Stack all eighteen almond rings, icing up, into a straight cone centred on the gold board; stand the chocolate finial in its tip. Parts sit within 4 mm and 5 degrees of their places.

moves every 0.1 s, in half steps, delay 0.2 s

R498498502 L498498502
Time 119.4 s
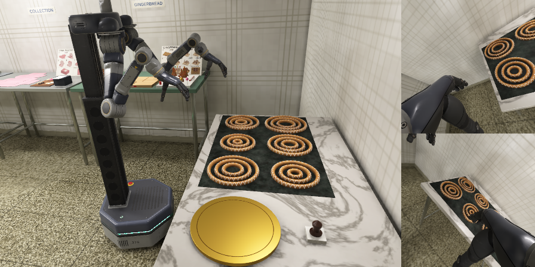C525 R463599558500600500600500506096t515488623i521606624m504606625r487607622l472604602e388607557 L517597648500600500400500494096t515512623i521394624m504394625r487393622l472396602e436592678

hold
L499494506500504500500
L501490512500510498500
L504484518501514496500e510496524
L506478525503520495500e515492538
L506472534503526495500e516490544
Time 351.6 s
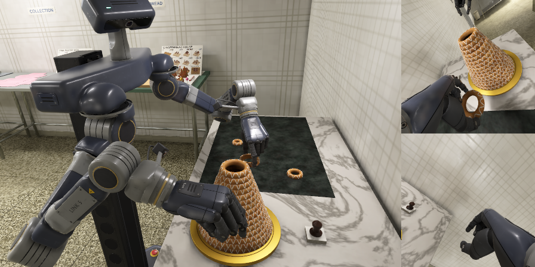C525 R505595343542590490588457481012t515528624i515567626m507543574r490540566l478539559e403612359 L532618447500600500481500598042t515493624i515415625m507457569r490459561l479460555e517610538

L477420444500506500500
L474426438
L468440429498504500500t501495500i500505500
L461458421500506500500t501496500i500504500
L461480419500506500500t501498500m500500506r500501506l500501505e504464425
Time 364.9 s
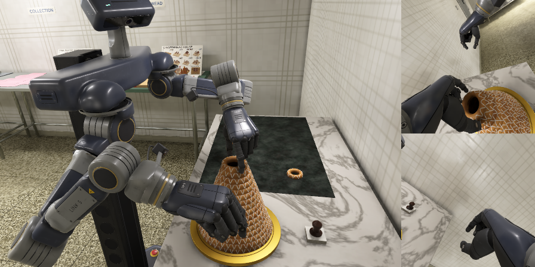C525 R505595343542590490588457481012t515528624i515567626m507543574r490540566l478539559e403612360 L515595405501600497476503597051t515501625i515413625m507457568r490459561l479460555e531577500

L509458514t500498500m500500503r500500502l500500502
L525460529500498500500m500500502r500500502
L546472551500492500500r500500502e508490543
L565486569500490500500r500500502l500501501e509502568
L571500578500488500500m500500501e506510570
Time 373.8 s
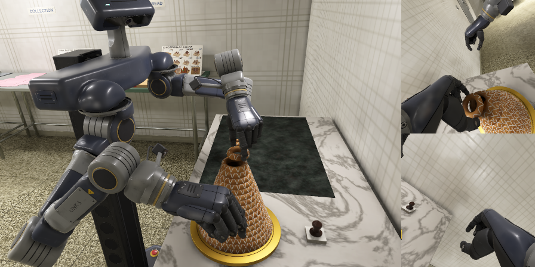C525 R505595342542590491588457480012t515528624i515567626m507543574r490540566l478539559e403612360 L517589406500600498476502597038t515494624i515424625m507457569r490459561l479460555e530575498

hold
hold
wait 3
L499500504
hold
hold
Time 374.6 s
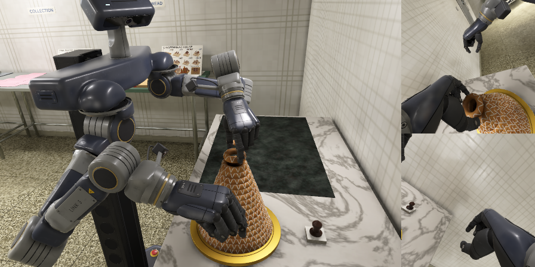C525 R505595343542590490588457481012t515528624i515567626m507543574r490540566l478539559e403612360 L515589404500600498476502597038t515493624i515424625m507457569r490459561l479460555e530575497

hold
L497508505
L497516505
L499516504
L499510504
hold
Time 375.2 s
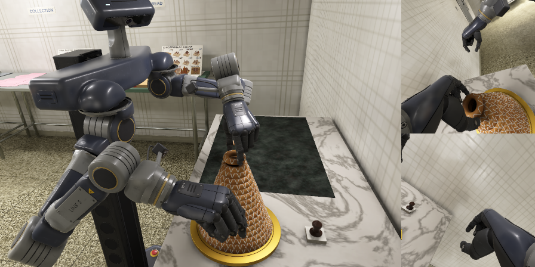C525 R505595343542590490588457481012t515528624i515567626m507543574r490540566l478539559e403612360 L515590404500600498477502597038t515493624i515424625m507457569r490459561l479460555e530577497

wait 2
Lt500498500i500502500
L498496502t501500500i500501500
Lt500502500i500499500
L498494502t500503500i500497500
L498490502t500504500i500496500e502486502
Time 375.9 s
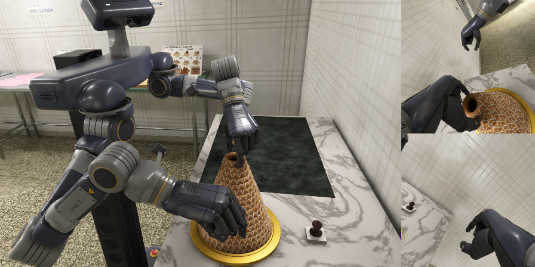C525 R505595343542590490588457481012t515528624i515567626m507543574r490540566l478539559e403612360 L515592405500600498476502597039t516494624i515423626m507457569r490459561l479460555e530578498

L498482502t500507500i500488500m500500501r500500501l500500501e502482500
L499472504t500509500i500484500m500500503r500500502l500500502
L497464507t500505500m500500504
L501460520t500499500m500500504r500500502l500500502
L503462542r500500502
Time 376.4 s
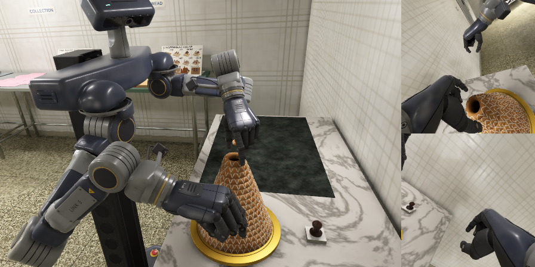C525 R505595343542590490588457481012t515528624i515567626m507543574r490540566l478539559e403612360 L515587405500600498476502597057t515504624i515408626m507457571r490459563l478460557e530575497

L509472574r500500502l500500502
L511488600r500500502
L513502610e506520591
L513512610502500500500e500530590
L512524606e491544588
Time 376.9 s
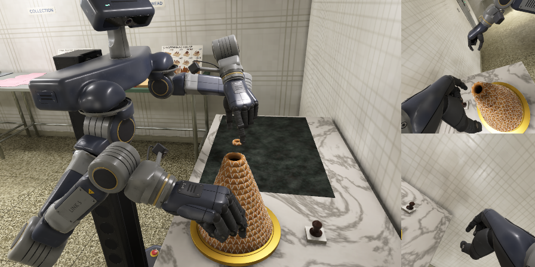C525 R505595343542590491588457481012t515528624i515567626m507543574r490540566l478539559e403612360 L518581422501600497476503597056t515501625i515405626m507457574r490459566l478460559e532574508

L513534602e482552590
L512542600e471558589
L512550598e460564587
L514554595e450568585
L513556593502502502500e440568579
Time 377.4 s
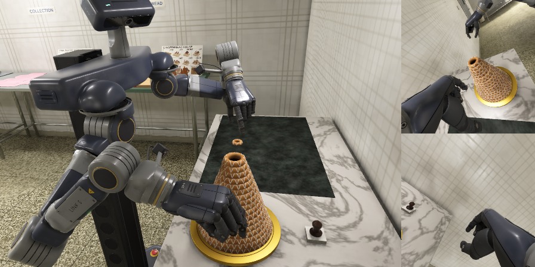C525 R505595343542590491588457481012t515528624i515567626m507543574r490540566l478539559e403612360 L522590450501600498476503597056t515501625i515405626m507457574r490459566l478460559e528586533

L511556592e430568571
L511556592e420568563
L513556591e414564554
L513556591
L513554591
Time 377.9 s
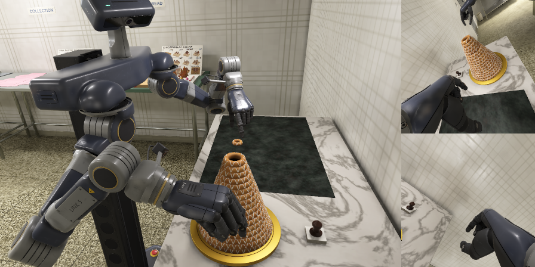C525 R505594343542590490588457481012t515528624i515567626m507543574r490540566l478539559e403612360 L525605476500600498477502597056t515501625i515405626m507457574r490459566l478460559e510606554

L513554593e410544527
L513556591e411524535
L513556591502500500500e418516527
L513554591e427520511
L513554591e439520502
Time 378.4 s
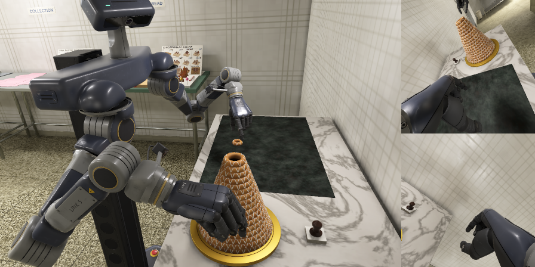C525 R505595343542590490588457481012t515528624i515567626m507543574r490540566l478539559e403612360 L529621501500600498477502597056t515501625i515405626m507457574r490459566l478460559e484619564

L513556591e449516499
L513556591
L512554590502500500500
L511550586
L508540572
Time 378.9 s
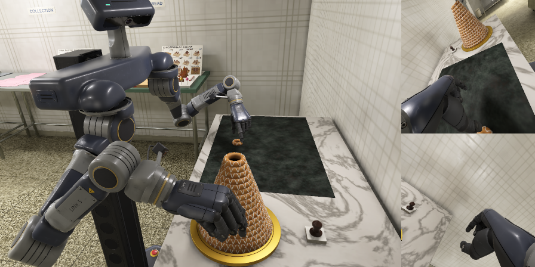C525 R505594343542590490588457481012t515528624i515567626m507543574r490540566l478539559e403612360 L533637526500600498477502597056t515501625i515405626m507457574r490459566l478460559e468624565

L506528554
L503516532
L501508514
L499502506
hold
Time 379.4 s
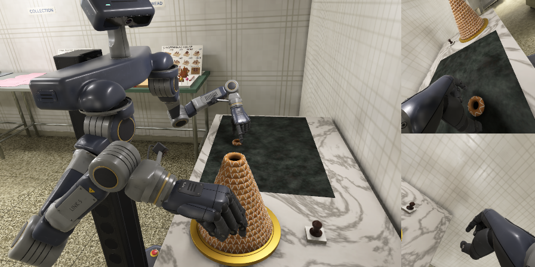C525 R505594343542590490588457481012t515528624i515567626m507543574r490540566l478539559e403612360 L535645540500600499477501597056t515501625i515405626m507457574r490459566l478460559e464625565

hold
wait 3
L499498496
hold
hold
L498500500
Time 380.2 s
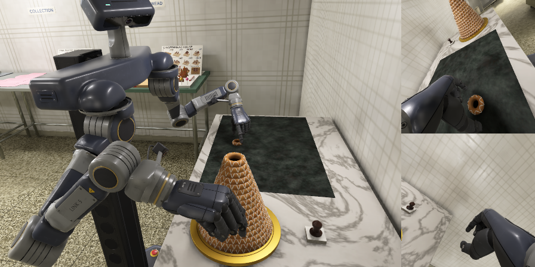C525 R505594343542590490588457481012t515528624i515567626m507543574r490540566l478539559e403612360 L535645541500600499477501597056t515501625i515405626m507457574r490459566l478460559e464625566

hold
L498502500t500496500i501503500
L496514501i501504500e494500499
L496526501t500496500i500504500
L496526501t500496500i500504500
L498518500t500496500i500504500
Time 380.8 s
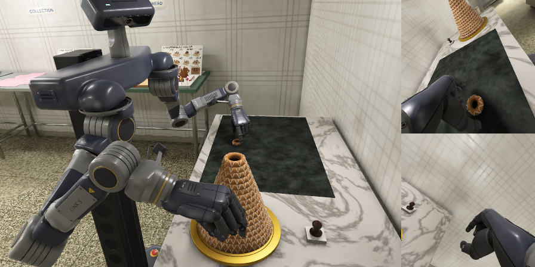C525 R505594343542590490588457481012t515528624i515567626m507543574r490540566l478539559e403612360 L535647541500600499477501597051t515498625i515408626m507457574r490459566l478460559e463625565

L498510500t500496500i500504500
Lt500496500i500504500
Lt500496500i500504500
Lt500496500i500504500
Lt500496500i500505500
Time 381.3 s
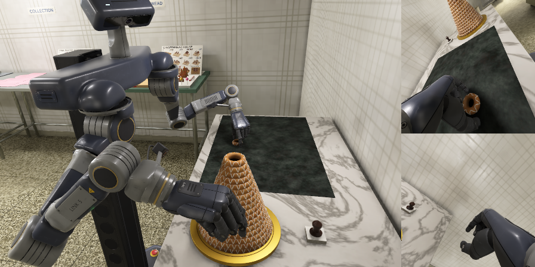C525 R505594343542590490588457481012t515528624i515567626m507543574r490540566l478539559e403612360 L535651541500600499477501597042t515493624i515414626m507457574r490459566l478460559e462626564

Lt500496500i500505500
Lt500496500i500505500
Lt500496500i500505500
Lt500496500i500505500
L498500500t500496500i500505500
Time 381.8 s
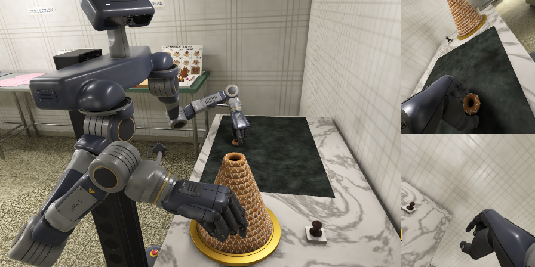C525 R505594343542590490588457481012t515528624i515567626m507543574r490540566l478539559e403612360 L535651541500600499477501597035t515489624i515421626m507457574r490459566l478460559e462626564

Lt500496500i500506500
Lt500496500i500506500
Lt500498500i500503500
Lt500496500i500504499m500500498r500500498l501500498
Lt500494500i500506499m500500497r500500497
Lt500494499m500500497l501500497
Lm500500497r500500497
hold
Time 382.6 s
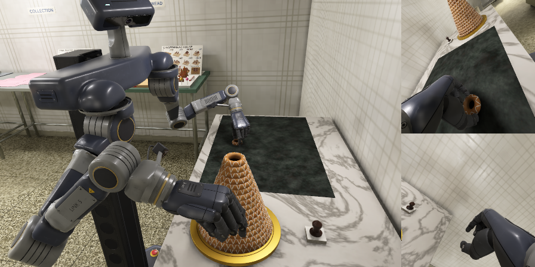C525 R505594343542590490588457481012t515528624i515567626m507543574r490540566l478539559e403612360 L535651540500600499477501597029t515486625i515427626m507457572r490459564l479460558e462626564

hold
L498498500i501506499m500500499r499499499l500499499
L498494500
L498486500
L498480500
L500478498
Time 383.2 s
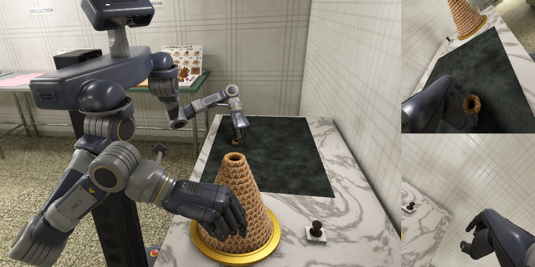C525 R505594343542590490588457481012t515528624i515567626m507543574r490540566l478539559e403612360 L535650541500600499477501597029t515486624i515427626m507457569r490459561l479459555e462626564

L500480492
L501484469
L504488444500502500500
L506494419e520508489
L506496402500502500500
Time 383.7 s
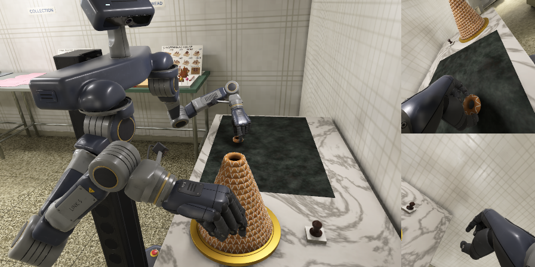C525 R505594343542590490588457481012t515528624i515567626m507543574r490540566l478539559e403612360 L536645536500600499477501597029t515486624i515427626m507457569r490459561l479459555e464625565

L505498396500504500500
L503498395500504500500
L499500396500504498500
L496500394498504498500e536504479
L494498395498504500500
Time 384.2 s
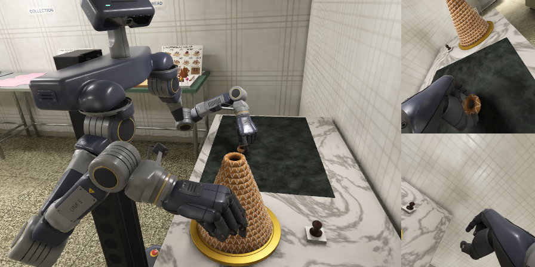C525 R505594343542590490588457481012t515528624i515567626m507543574r490540566l478539559e403612359 L538645511500600500480500598029t515486624i515427625m507457569r490459561l479459555e472628560

L493498397500506500500
L491498397500506498500
L487492396500506498500
L486478401498504498500
L485462407498504498500e571476469
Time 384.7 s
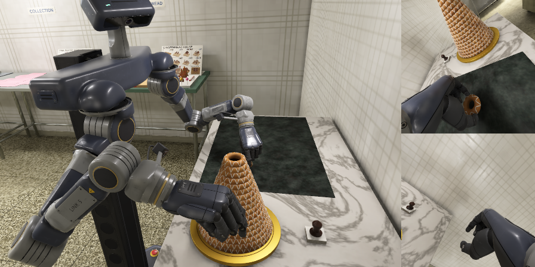C525 R505595343542590490588457481012t515528624i515567626m507543574r490540566l478539559e403612360 L536645479500600500485500599029t515486624i515427625m507457569r490459561l479459555e484628553

L483442418498504498500e579462470
L484426428498504500500
L486418438500504500500
L485414444500504500500
L484412446498504500500
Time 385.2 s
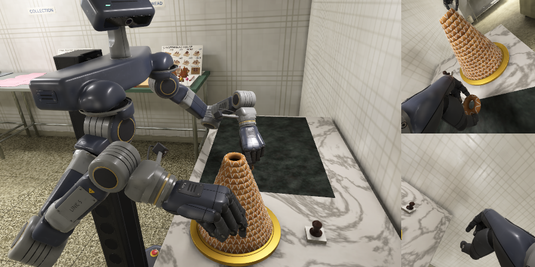C525 R505594343542590490588457481012t515528624i515567626m507543574r490540566l478539559e403612360 L532630455500600500489500599029t515486624i515427625m507457569r490459561l479459555e505620544

L484412446
L484412446500502500500e557428444
L484410446500504500500e550424441
L481412445498504498500e539430436
L478416441498504498500e531428429
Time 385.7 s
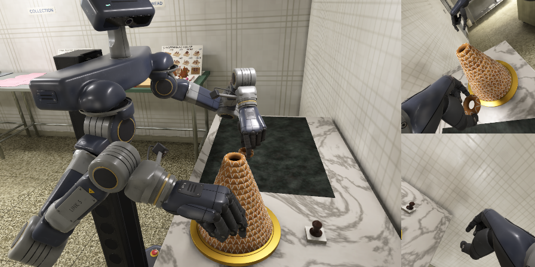C525 R505595343542590490588457481012t515528624i515567626m507543574r490540566l478539559e403612360 L529608441500600500492500600029t515486624i515427625m507457569r490459561l479459555e523603529

L475426434e522432427
L471440425500502500500e513438421
L467462417500504500500
L462482416
L468494429498502500500
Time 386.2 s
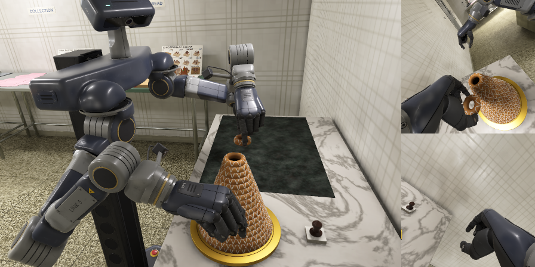C525 R505595343542590490588457480012t515528624i515567626m507543574r490540566l478539559e403612360 L522586420500600500496500600029t515486624i515427625m507457569r490459561l479459555e531583509

L474500449
L485502471
L491500490
L496500499
hold
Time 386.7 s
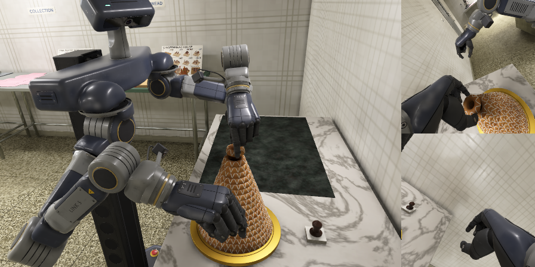C525 R505595342542590490588457480012t515528624i515567626m507543574r490540566l478539559e403612359 L515585405500600500497500600029t515486624i515427625m507457569r490459561l479459555e529578494

hold
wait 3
L499498506
hold
hold
hold
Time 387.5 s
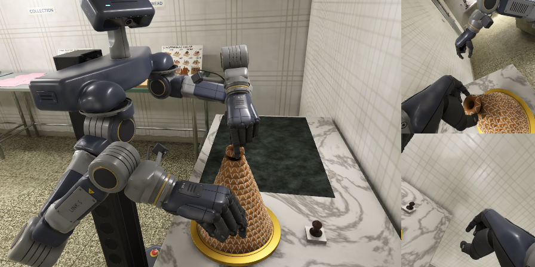C525 R505595343542590490588457481012t515528624i515567626m507543574r490540566l478539559e403612359 L515585405500600500497500600029t515486624i515427625m507457569r490459561l479459555e529578493

L498510502
L498518502
L498518502
L498510502
L498504502
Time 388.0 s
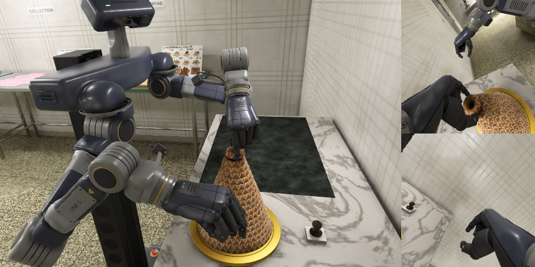C525 R505595343542590490588457481012t515528624i515567626m507543574r490540566l478539559e403612359 L515588405500600500497500600029t515486624i515427625m507457569r490459561l479459555e529580494

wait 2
Lt500497500i501503500
L497498503t501500500i500500501
L497496503t500502500i500498500
L498494502t500503500i500497500
L498490502t500504500i500496499
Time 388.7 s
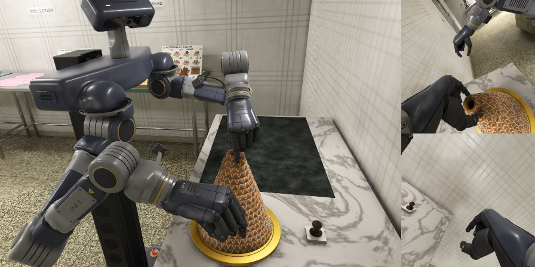C525 R505595343542590490588457481012t515528624i515567626m507543574r490540566l478539559e403612359 L515589405500600499497500600030t515486624i515426626m507457569r490459561l479459555e529581494

L498482502t500507500i500490500m500500501r500500501l500500501e502484500
L498472502t500507500i500489500m500500503r500500502l500500502
L501464504t500503500m500500504r500501503
L513458501500498498500m499500504r500501503l500500502
L534460496500492500500r500500502
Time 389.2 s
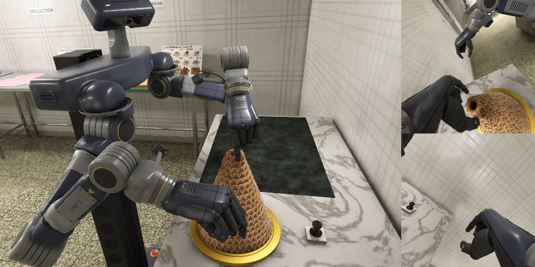C525 R505594343542590490588457481012t515528624i515567626m507543574r490540566l478539559e403612360 L515586405500600500497500600040t515492624i515418626m507457569r490459562l478459556e529578494

L564472492500484500500r500500502l500501501
L589488486500476500500
L597506486500468500500e500486498
L593526487500466498500l501500501e500494502
L581548488500466498500e500510500
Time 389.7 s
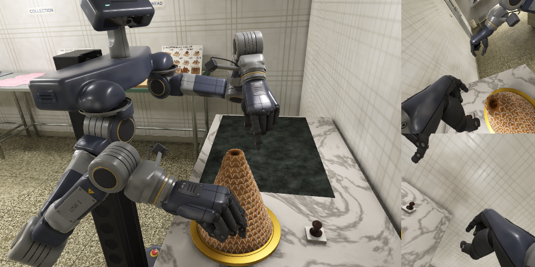C525 R505595343542590490588457481012t515528624i515567626m507543574r490540566l478539559e403612360 L529577402500600500486500599044t515494624i515413626m506457574r490460566l478460558e529571491

L566570491500470498500l501500501e500528500
L550586493500474498500e499540506
L540594495500478498500l500501500
L534598496498482498500
L532598495498482498500
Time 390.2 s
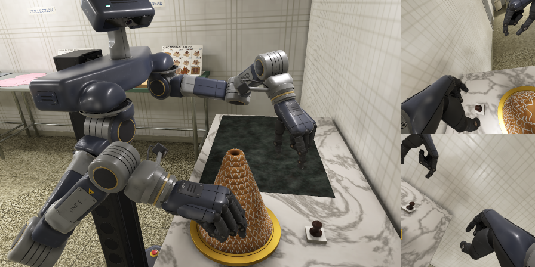C525 R505595343542590490588457481012t515528624i515567626m507543574r490540566l478539559e403612359 L550592399500600500458499591044t515494624i515413626m506457574r490460566l479460559e529575492

L534596494500482500500
L536594494500484500500
L541590493500484498500e488528492
L546580494500484498500
L544558494500486498500
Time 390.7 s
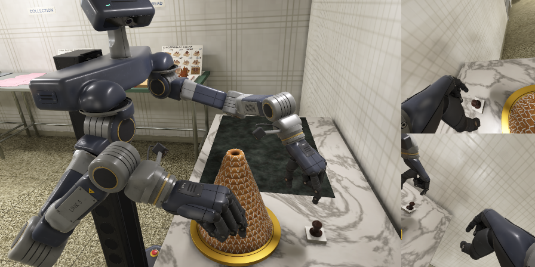C525 R505595343542590490588457481012t515528624i515567626m507543574r490540566l478539559e403612360 L560619396499600500443500582044t515494624i515413626m506457574r490460566l479461559e526588492

L538538495500490498500
L526518496498494498500
L512506499498496500500
L502500502
hold
